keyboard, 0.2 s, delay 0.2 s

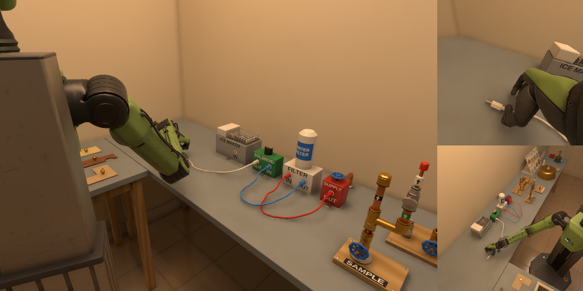R -205 536 1170, -22 93 30, 73 -4 68, 15, tips 17 26 107, 17 68 108, 7 44 74, -10 40 66. Base. Camera 567, 0 40 92, 100 0 0

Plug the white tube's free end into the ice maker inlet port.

> a5 f13 w3 q1 j1
